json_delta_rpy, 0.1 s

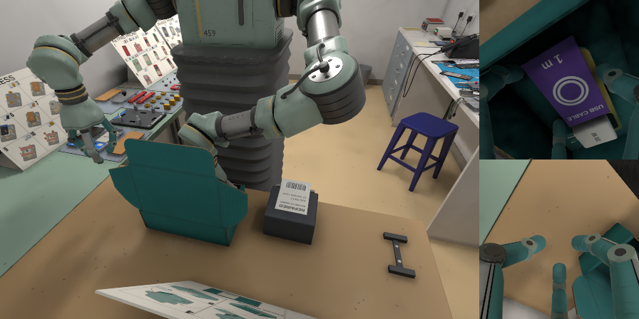R 424 -252 176, 1 0 -100, -17 99 0, 36, tips 0 -26 146, 22 13 147, -22 13 146. L 401 39 26, 0 0 -100, 100 2 0, 95, tips 0 55 147, 46 -28 147, -49 -28 147. Base. Camera 826 277 555, -75 -26 -61, -30 95 -4

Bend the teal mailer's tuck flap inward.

{"left": {"position": {"x": -0.5, "y": -0.4, "z": 6.8}, "grip": 0.66}}
